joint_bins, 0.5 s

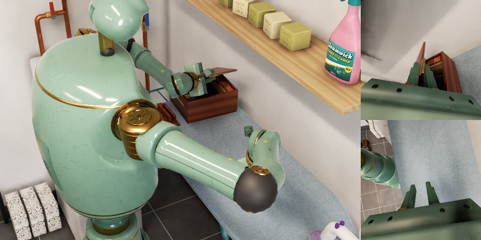R joints 103 69 -119 127 -103 56 -57, 368 -219 1008, 9 43 -90, 99 4 12, 26. L joints 57 48 -84 126 31 -130 80, 495 270 1060, 86 44 -27, -2 -49 -87, 14. Torso joints 403. Base. Camera -268 -1173 2016, 33 75 -58, 91 -41 -1

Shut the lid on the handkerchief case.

128 128 128 128 128 128 128 60 120 113 115 108 111 116 123 33 128 128 128 128
